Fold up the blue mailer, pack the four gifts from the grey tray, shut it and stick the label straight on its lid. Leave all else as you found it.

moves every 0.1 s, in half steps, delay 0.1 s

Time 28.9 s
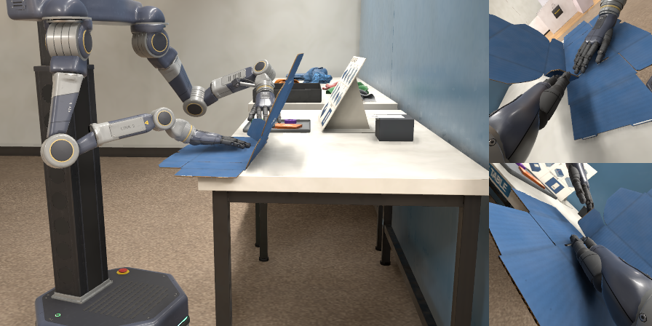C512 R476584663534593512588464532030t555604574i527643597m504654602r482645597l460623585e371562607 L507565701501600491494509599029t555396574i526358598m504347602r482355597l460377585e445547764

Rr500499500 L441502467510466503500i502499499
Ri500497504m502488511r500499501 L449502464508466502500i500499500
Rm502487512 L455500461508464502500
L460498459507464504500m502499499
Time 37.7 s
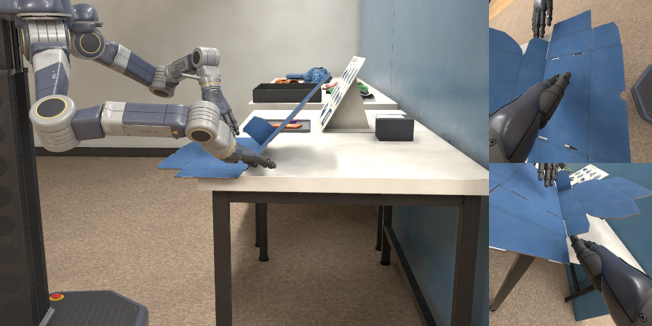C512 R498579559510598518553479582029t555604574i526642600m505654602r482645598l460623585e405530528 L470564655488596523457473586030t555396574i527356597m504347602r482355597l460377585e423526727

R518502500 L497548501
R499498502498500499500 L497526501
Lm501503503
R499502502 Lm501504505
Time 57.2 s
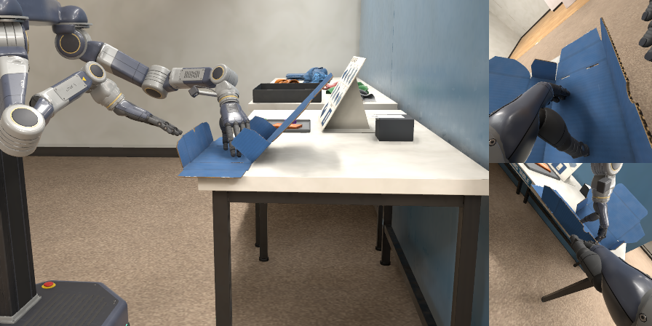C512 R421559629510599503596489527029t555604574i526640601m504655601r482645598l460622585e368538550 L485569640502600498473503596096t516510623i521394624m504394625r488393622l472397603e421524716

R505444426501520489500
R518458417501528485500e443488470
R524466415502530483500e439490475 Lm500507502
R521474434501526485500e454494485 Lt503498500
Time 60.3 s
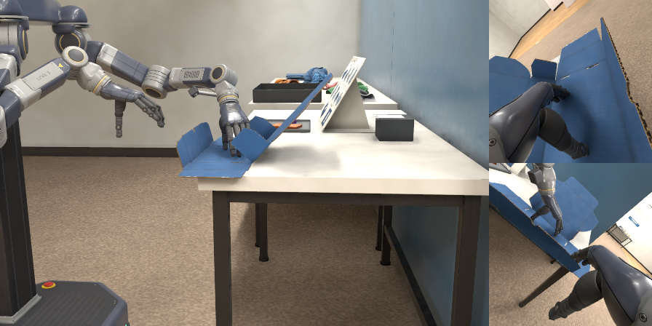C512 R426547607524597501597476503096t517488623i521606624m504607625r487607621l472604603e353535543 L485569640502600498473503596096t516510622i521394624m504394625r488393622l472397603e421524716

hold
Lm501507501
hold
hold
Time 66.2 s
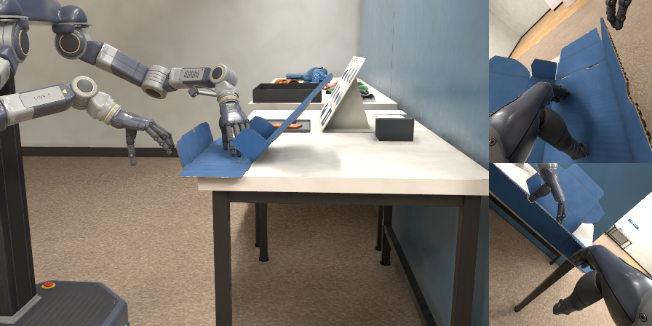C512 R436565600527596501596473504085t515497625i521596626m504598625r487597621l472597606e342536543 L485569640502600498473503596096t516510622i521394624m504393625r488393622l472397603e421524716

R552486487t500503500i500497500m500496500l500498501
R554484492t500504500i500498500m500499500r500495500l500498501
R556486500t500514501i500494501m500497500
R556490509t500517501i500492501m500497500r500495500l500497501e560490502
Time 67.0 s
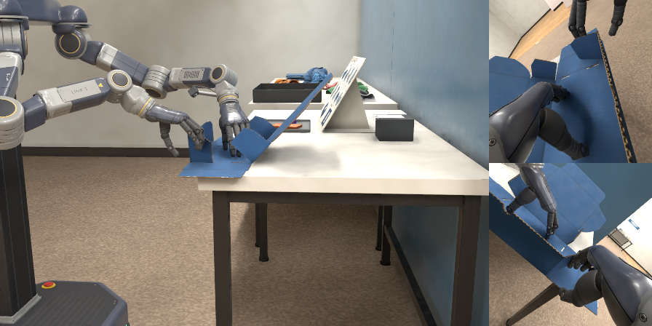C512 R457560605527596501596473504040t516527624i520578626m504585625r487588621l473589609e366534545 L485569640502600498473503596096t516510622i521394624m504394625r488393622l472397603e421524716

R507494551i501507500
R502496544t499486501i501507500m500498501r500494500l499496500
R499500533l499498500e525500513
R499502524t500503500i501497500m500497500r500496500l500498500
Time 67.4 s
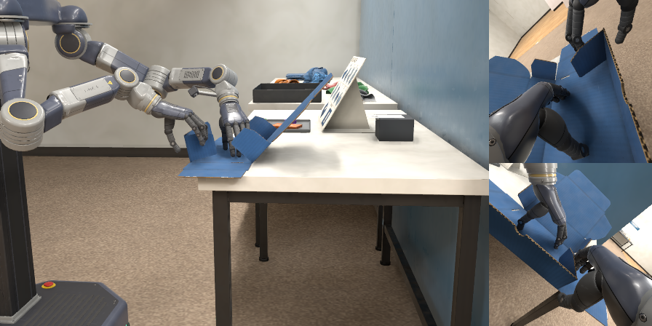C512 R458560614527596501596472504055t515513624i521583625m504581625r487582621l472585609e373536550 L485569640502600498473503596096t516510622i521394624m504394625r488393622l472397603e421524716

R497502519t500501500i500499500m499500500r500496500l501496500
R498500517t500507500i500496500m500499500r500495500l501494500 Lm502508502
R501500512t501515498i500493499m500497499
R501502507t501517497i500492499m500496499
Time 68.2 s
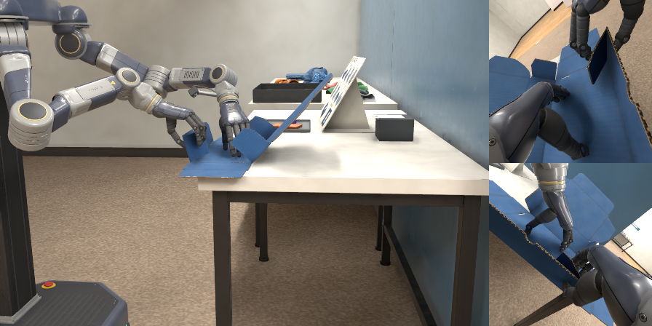C512 R458560618527596501596473504023t516535621i521571624m504574624r487576621l473579609e376536552 L485569640502600498473503596096t516510622i521394624m504394625r488393622l472397603e421524716

R502498505t501510497i500490498m500492499r500492500l500492500
R502498505t501506500i500492499m500493500l500491500
R504500505t501499501i500497500m500495500r500492500l500491500
R505500503t501499501i500499500m500498500r500494500l500494500
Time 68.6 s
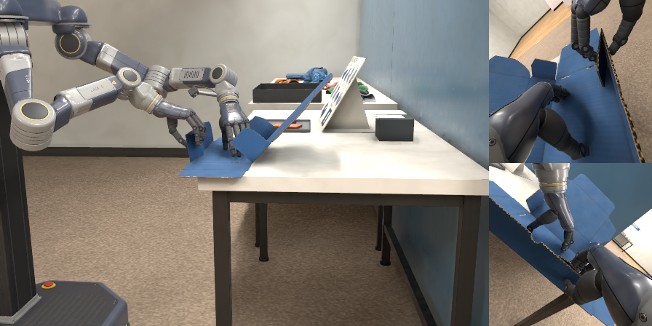C512 R458560619527596501596473504013t516538621i521564624m504568624r487569621l473571609e377536553 L485569640502600498473503596096t516510622i521394624m504393625r488393622l472397603e421524716

R504500502t501501500i500499500m500497500r500495500l500495500 Lm501509502
R503500504t500504499
R503500504
R503500504t501506499i500498500m500499500r500499500
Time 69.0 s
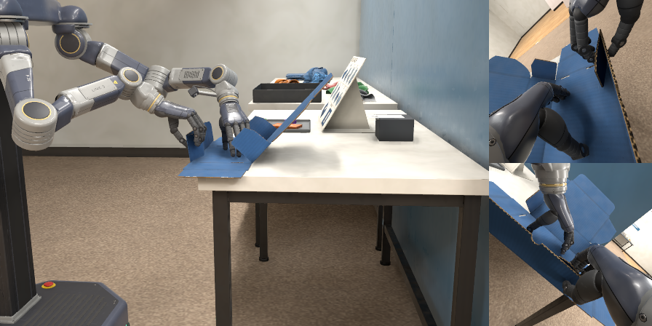C512 R459560620527596501596473504013t515536622i521564624m504565624r487564621l472566609e377536553 L485569640502600498473503596096t516510622i521394624m504394625r488393622l472397603e421524716

Rt502508498i500496500m500498500
Rt502511497i500495499
R502500501t502512495i500494498m500497499
Rt502513495i500493498
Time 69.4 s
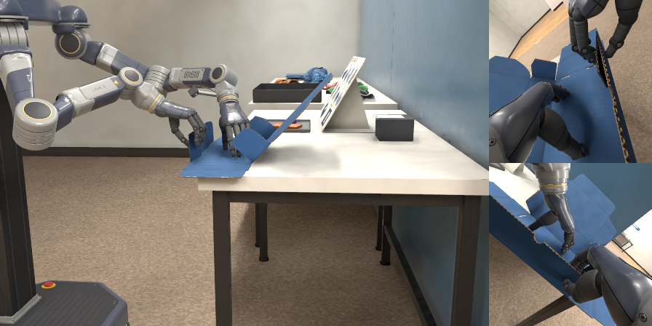C512 R459560620527596501596473504007t516541621i521562624m504563624r487563621l472566609e378536553 L485569640502600498473503596096t516510622i521394624m504394625r488393622l472397603e421524716

Rt502514494i500492498m500497499
Rt502513494i500492497
Rt502515493i499488496m500496499r500496500l500496500
Rt502515494
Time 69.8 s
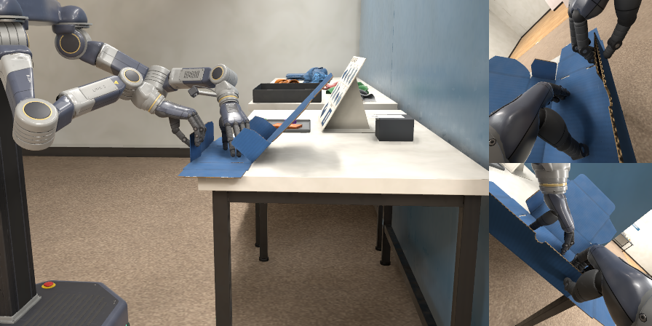C512 R459560620527596501596473504004t516542621i521562624m504559623r487563621l472565609e378536553 L485569640502600498473503596096t516510622i521394624m504394625r488393622l472397603e421524716

Rm500497500l500496500
Rt502516494i500488496r500498500
Rt502516493i500487496m500497500l500498500
Rm500497499r500498500 Lm501509503
Rt502514495i500489497
Rt501505498i500496498m500499499r500500501
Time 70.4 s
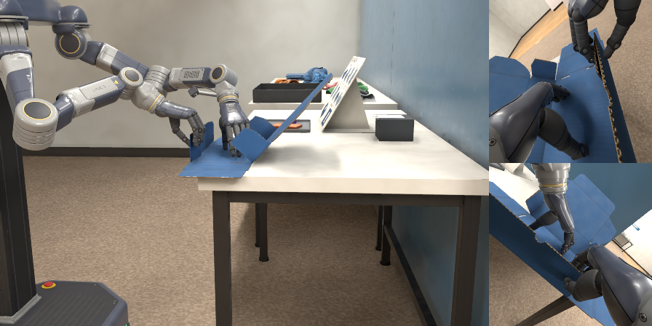C512 R459560620527596501596473504003t516542621i521562625m504558623r487558621l472560609e378536553 L485569640502600498473503596096t516510622i521394624m504394625r488393622l472397603e421524716

Rt500499500i500501500m500501500r500502500l500502500
Rt500498500i500502500m500503500r500504500l500503500
Rt500497500i500503500m500504500r500505499l500505500
Ri500503500r500504500 Lm501509501
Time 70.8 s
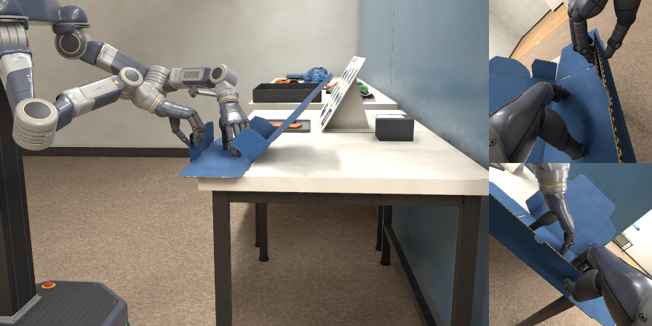C512 R459560620528596501596472504007t516540622i521564625m504560623r487560621l472562609e378536553 L485569640502600497473503596096t516510622i521394624m504394626r488393622l472397603e421524716

Rr500502500
hold
R500498500
R495474502t500501499 Lm502508502
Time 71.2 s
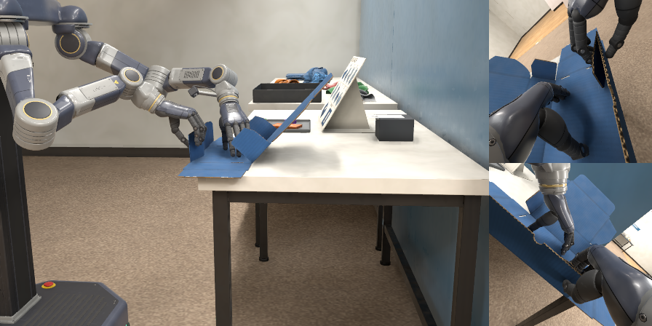C512 R459560620528596501596472504012t516538622i521567625m504562623r487563621l472565609e378536553 L485569640502600498473503596096t516510622i521394624m504394625r488393622l472397603e421524716

R492444503i500499499e522474493
R489428503e530464491
R490430502499498502500 L493518505
R504454497497486505500t499498500i500499500r500503500l500503500 L493496505
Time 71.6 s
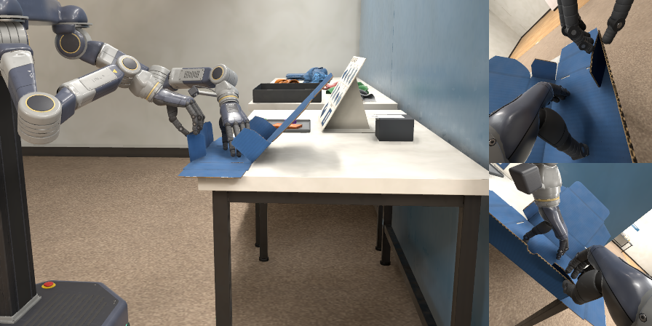C512 R457548620528596501596472505012t516538621i521566624m504562623r487563621l472565609e383530552 L485569640502600498473503596096t516510622i521394624m504393625r488393622l472397603e421524716

R520478492495474509500t499494502i500499501m500502501l500504500 L493464505
R527490487496468512500t499492502m500503501 L492426507t500502501
R526490489496466512500t500493502i500500501 L487398511t500504501m499496499
R523490490494466511500t500495501m500502501 L478396525500494500500m498493498e509462534
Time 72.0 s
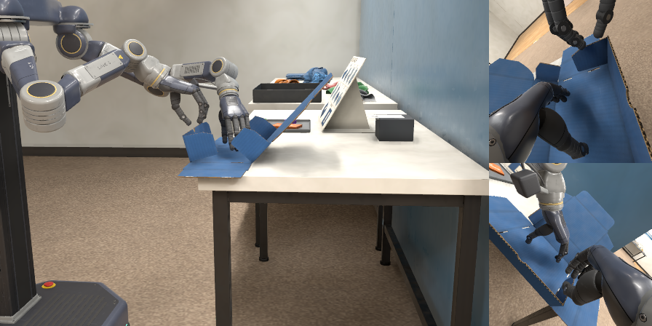C512 R462544618520598503595480524018t515532623i521565625m504564624r487566621l472569609e385522548 L484558641500600500473500596096t515510623i521394624m506401627r488393622l472397603e423519719

R525492491494466511500t500497501 L471408539498486499500t500501500e500472552
R527492492496466512500 L461438554496478498500m499496499
R528492490496466512500e521466502 L452468565495470497500
R528492490494466511500e526468507 L447488572493466496500
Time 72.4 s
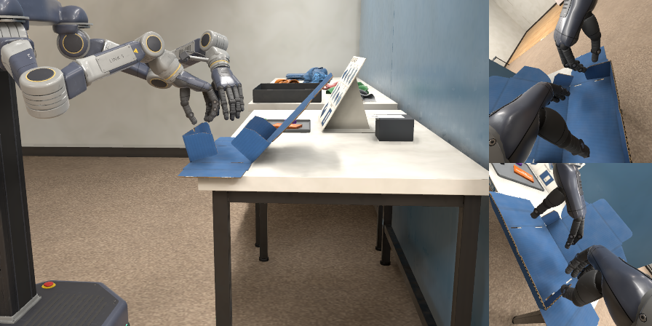C512 R467542616510599503587489548023t515528624i521565625m504566625r487566621l472569609e388515547 L477542650502600498461503592096t515512623i521394624m504394625r488393622l472397603e419518733

R527492492495466509500e529472513 L445494571493464496500t500501500
R525492491494464511500i500501500 L446496569495464497500
R526494493494466511500 L446496569495466497500
R531508523497468505500 L447500567495466497500
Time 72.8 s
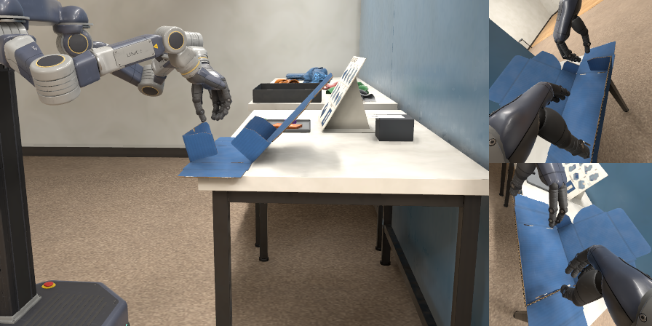C512 R473540614502600500572499569023t515528624i521566625m504566625r487566621l472569609e396509551 L466540665507600494438509578096t515513623i521394624m504394625r488393622l472397603e405527748

R537524558499470502500 L446502564495464497500
R536540569500474500500 L444506559494464495500
R531554561500480500500 L445512550494466495500e425544519
R522570536501488498500 L443518540497466494500e423546509
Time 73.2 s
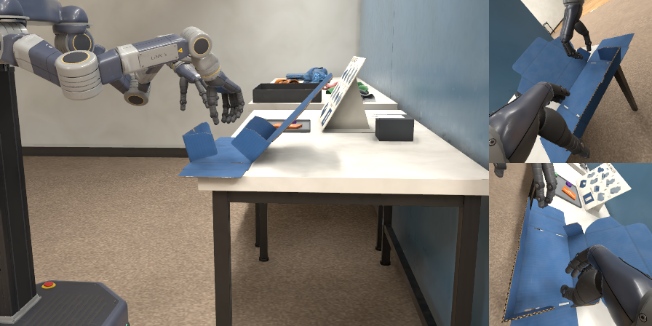C512 R481547625499600500556501583023t515528624i521566625m504566625r487566621l472569609e405511565 L454541679513599491420516558096t515513623i521394624m504394625r488393622l472397603e388537754

R513582514501494498500 L439522534497466492500e419552496
R504580500 L438526528497466492500e410558482
R501568498 L441526526497468494500e407556472
R498556499 L462514516497478496500e440536478
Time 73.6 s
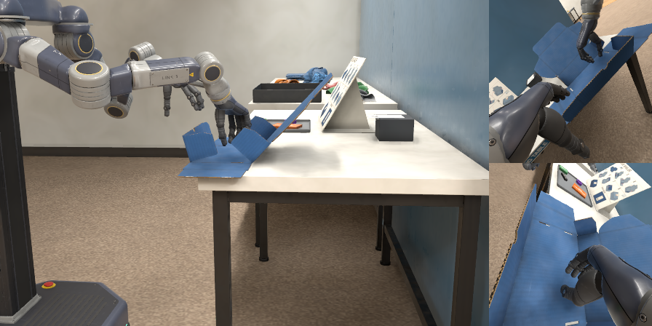C512 R484563629499600500552500586023t515528624i521566625m504566625r487566621l472569609e405518569 L442546686521597492409523535096t515513623i521394624m504394625r488393622l472397603e368549751

R498548499 L486504506499492497500e481512493
R500528500 Le502500501
Rt499500500
R499526497t500504500i500498500m500499500
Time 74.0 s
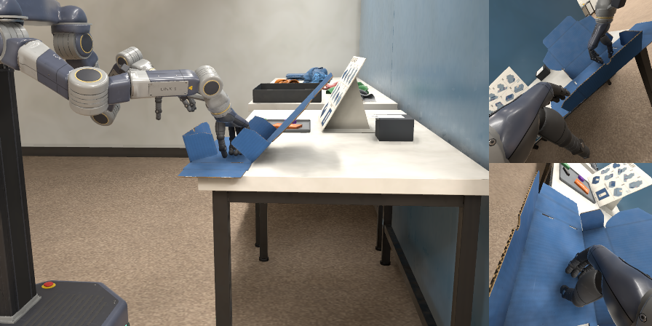C512 R484568629500600500552500585024t515527624i521566625m504566625r487566621l472569609e405519570 L438546687524597493408525529096t515513623i521394624m504394625r488393622l472397603e365551749

Rt500510498i500496499m500498499
Rt501516496i500494498m500497499
Rt500515496
Rt500513497i500497499
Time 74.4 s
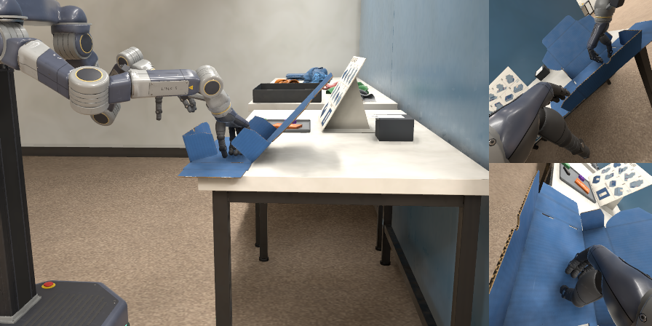C512 R484569628500600500552500585019t516529623i521561624m504563624r487566621l472569609e405519570 L438547687524597493408525529096t515513623i521394624m504394625r488393622l472397603e366551749

Rt500510498 L503500499
hold
hold
Rt499509499i500501501
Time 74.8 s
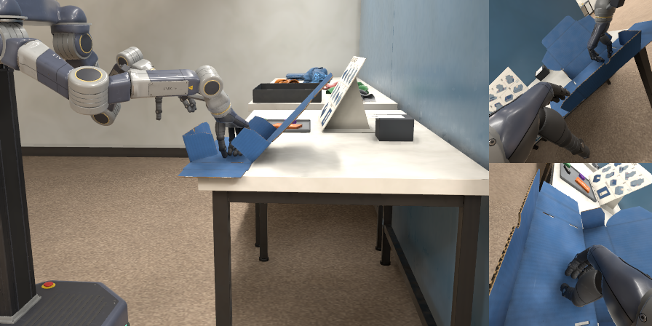C512 R484569628499600499552501585017t517530623i521560623m504563624r487566621l472569609e405519570 L438547687524597493408525529096t515513623i521394624m504394625r488393622l472397603e366551749

R498524504501500498500t499508499
Rt499507499m500501501 L507512504t500498500i500503501m500501500r500503500l499500500
Rt499506499 L512536511t500493502i500506502m500502500
Rt499504500i500502501m500502501 L518554514t500495501i500505501m500505500r500505500l500502501
Rt499503500i500503501 L521558516t500493502i500504501m500501500
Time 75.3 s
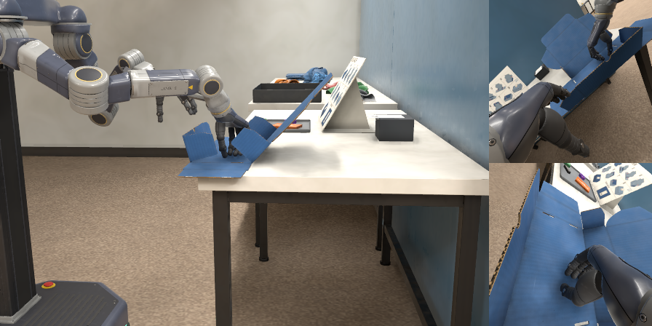C512 R484569628500600499552501585017t517530623i521560624m504563624r487566621l472569609e405519570 L440552689524597493407525529096t516509624i521398625m504395625r488396622l472399604e359552748

Rt498502500i500504501 L525556513t500488502i500506501m500502500r500505500l500502501
Rt498501500 L531554509t499498500i500502500m500505500
L540540505t500495501i500503501m500503501r500505500l500501501
Rm500502501 L550514504t499504499i500499499m500502500r500502500
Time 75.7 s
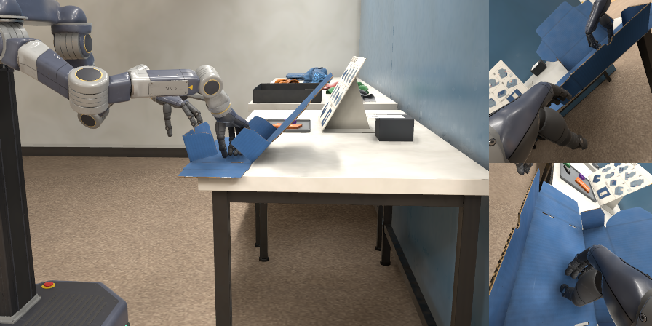C512 R484568628500600499552501585019t517529624i521562624m504564625r487566621l472569609e405519570 L446564691523597493407524529084t515501625i521403626m504400625r488401622l472403606e356553747

Ri500503501 L555494502t500499499i500502499m500505500r500504500l500502501e553490507
L557488498t500500499m500504500
Rt499503500 L557488491i500504500m500504500r499505500l500502501
L555490481t500497500i500504500m500503500l500503501
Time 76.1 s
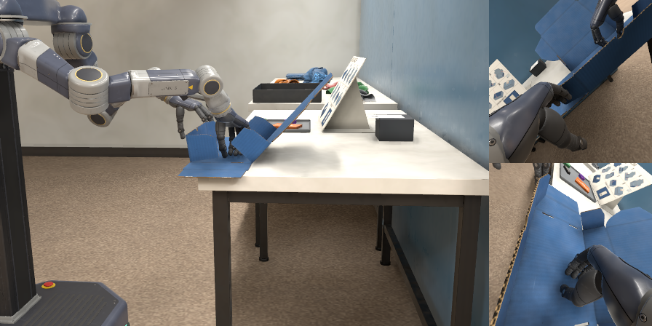C512 R484568628500600499552500585020t516528624i521562624m504564625r487566621l472569609e405519570 L458563691523597493407524529080t515501625i521405625m504406626r488405622l472404607e368551749

L549490471t500493501i500505501r500505500l500504502
L537492459t500482500i500508500m500504499
L524492449t501480499i500508500m500505499r500504500l500504501
L511494445t501475497i500512499m500508499r500503500e541494481
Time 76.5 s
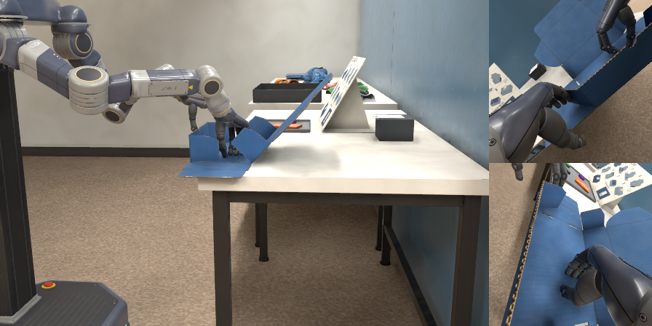C512 R484568628500600499552500585020t517528624i521562624m504564625r487566621l472569609e405519570 L467561684523597493407524529063t515489625i520414626m504410625r488410622l472408608e381548746

Rt499502500 L500496448t501482497i500512499m500511500r500505500l500505501e532496483
L493496453t499511500i501497500m500504501e523500482
L490498463t499515501i501495500m500503500r500506500l500503500e515502483
L490500472i501492500l500502500e509504487
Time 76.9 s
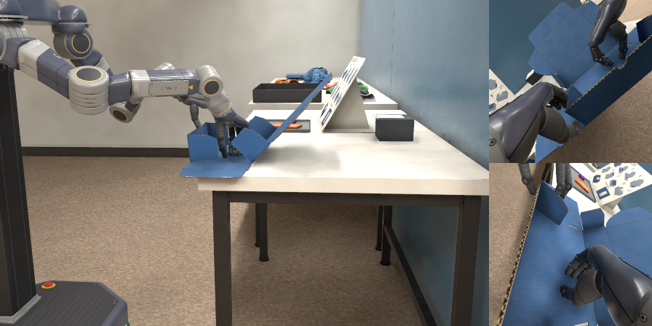C512 R484568628500600500552500585020t517528624i521562624m504564625r487566621l472569609e405519570 L467560674523597493407525529043t516478624i520422625m504418625r488415622l472414609e387548742

L493500478t500502500i501500500m500504500r500506500l500505500e507504490
Rt499503500 L495502484i501502500e505502494
L497502489t500495500i501500500m500504500r500505500l500505500
Rm500501500 L497502492t500498500i500501500m500499500r500504500l500505500
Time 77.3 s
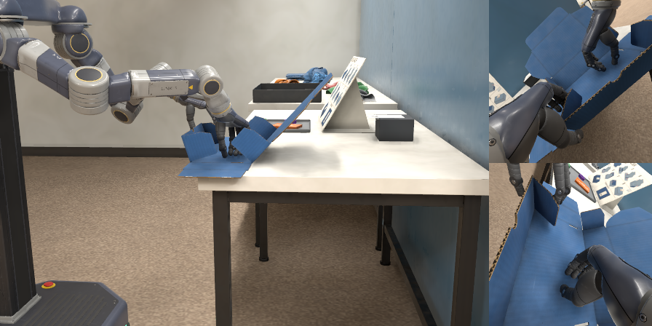C512 R484568628500600500552500585020t517528624i521562624m504564625r487566621l472569609e405519570 L465560669524597493407525529050t515485624i521420625m504422625r488422622l472419609e388548740

L499502493t500492500i499504500m500501500
L501502494t501484497i499510499m500503499
Rt499504500i500502501 L500500496t501483497
L499500497t502480494i500511498m500505498
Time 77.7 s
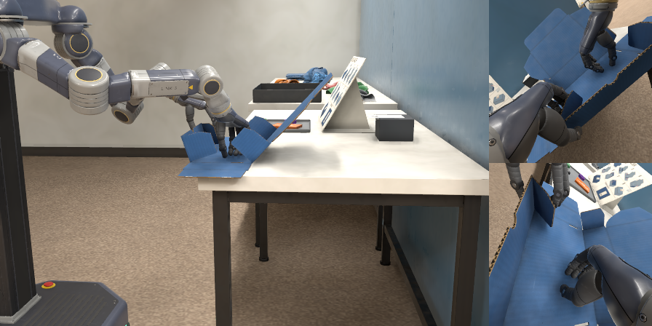C512 R484568628500600500552500585020t517528624i521562624m504564625r487566621l472569609e405519570 L465560668524597493407525529035t516474623i520425625m504424625r488425622l472423609e389548740

L500500496t501484495i500509498m500504499
L501500494t501486496i500511498m500508499r500502500l500502500
Rt499503500 Lt500492498i500509499m500507500r500507500l500507500
Rt499502500i500503501 L504500497t501495499m500506500r500509500l500509500
